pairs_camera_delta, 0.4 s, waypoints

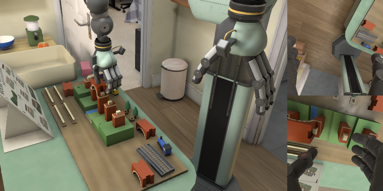R -147 -43 1075, -2 85 52, 73 37 -57, 61, tips 0 -41 145, 23 37 147, 0 37 147, -23 38 147. L 175 -13 569, -2 85 53, -76 -35 54, 126, tips 0 76 145, 23 -74 147, 0 -74 147, -23 -74 147. Base. Camera 729, 2 -85 -53

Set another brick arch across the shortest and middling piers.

R: position x=+52 y=+62 z=-81 rotation rx=+0.9 ry=-21.4 rz=-13.2 grip=-8 thumb thumb_x=+0 thumb_y=+5 thumb_z=+0 index index_x=+0 index_y=-2 index_z=+0 middle middle_x=+0 middle_y=-3 middle_z=+0 ring ring_x=+0 ring_y=-3 ring_z=+0 | L: position x=+1 y=+0 z=+0 rotation rx=+0.0 ry=+0.0 rz=+0.1 | base forward=+0 left=+0 turn_left=+0.0
